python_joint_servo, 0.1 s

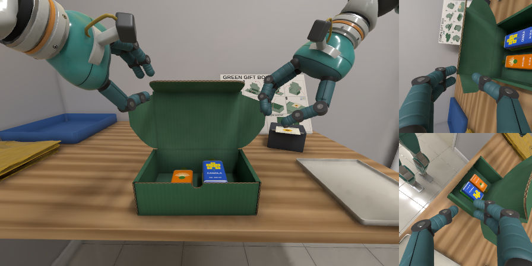R joints 74 57 -49 82 110 -81 -6, 525 -147 193, -4 57 -82, 73 58 37, 27, tips 0 -22 145, 12 22 146, -12 22 146. L joints 62 62 -51 131 22 -63 82, 533 103 245, 85 -35 -39, -44 -8 -90, 29, tips 0 21 145, 12 -25 147, -12 -26 147. Torso joints 481. Base. Head 0 18. Camera 201 0 260, 95 0 -31, 0 -100 0
right.servo_j([1.291, 0.996, -0.854, 1.427, 1.922, -1.411, -0.107])
right.gripper.move(0.027)
right.move_thumb(0.000, -0.022, 0.145)
right.move_index(0.012, 0.022, 0.146)
right.move_middle(-0.012, 0.022, 0.146)
left.servo_j([1.089, 1.075, -0.898, 2.282, 0.379, -1.102, 1.425])
left.gripper.move(0.029)
left.move_thumb(0.000, 0.021, 0.145)
left.move_index(0.012, -0.025, 0.147)
left.move_middle(-0.012, -0.026, 0.147)
torso.move(0.481)
base.move(0.000, 0.000, 0.000)
head.move(-0.001, 0.315)

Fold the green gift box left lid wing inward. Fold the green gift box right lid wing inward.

right.servo_j([1.261, 1.007, -0.815, 1.312, 2.003, -1.366, 0.014])
right.gripper.move(0.031)
right.move_thumb(0.000, -0.025, 0.145)
right.move_index(0.012, 0.024, 0.147)
right.move_middle(-0.012, 0.024, 0.147)
left.servo_j([1.123, 1.226, -0.864, 2.142, 0.822, -0.823, 1.309])
left.gripper.move(0.032)
left.move_thumb(0.000, 0.024, 0.145)
left.move_middle(-0.012, -0.024, 0.146)
